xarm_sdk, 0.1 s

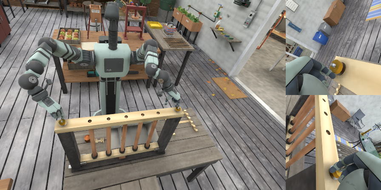R 583 -339 1163, 1 0 -100, 67 75 0, 35, tips 13 5 104, 15 68 106, 5 37 62, -8 34 55. L 591 281 1164, 0 0 -100, -43 -90 0, 34, tips 13 -5 105, 11 -69 105, 5 -36 62, -8 -34 55. Base. Camera 1132 -149 1814, -67 29 -68, 26 95 15
right.set_servo_cartesian([582.9, -339.0, 1163.3, 179.9, 0.5, 138.3])
right.set_gripper_position(367)
right.move_thumb(12.6, 4.8, 104.4)
right.move_index(14.9, 67.7, 105.9)
right.move_middle(5.5, 36.7, 62.0)
right.move_ring(-8.2, 33.6, 55.1)
left.set_servo_cartesian([591.2, 281.2, 1163.6, 179.9, 0.0, -25.4])
left.set_gripper_position(364)
left.move_thumb(13.0, -5.5, 104.7)
left.move_index(10.8, -68.7, 105.0)
left.move_middle(5.0, -36.4, 61.8)
left.move_ring(-8.4, -33.6, 55.1)
base.move(0.0, 0.0, 0.0)

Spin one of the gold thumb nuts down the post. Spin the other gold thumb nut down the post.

right.set_servo_cartesian([589.7, -329.0, 1161.4, 180.0, 0.2, 138.4])
right.set_gripper_position(420)
right.move_thumb(12.7, 5.5, 104.5)
right.move_index(14.9, 77.9, 104.9)
right.move_middle(5.5, 36.7, 62.1)
right.move_ring(-8.2, 33.7, 54.6)
left.set_servo_cartesian([595.2, 291.9, 1160.6, 179.9, 0.2, -25.2])
left.set_gripper_position(404)
left.move_thumb(13.1, -6.0, 104.7)
left.move_index(10.0, -77.8, 105.0)
left.move_middle(5.0, -36.4, 61.9)
left.move_ring(-8.3, -33.5, 54.5)
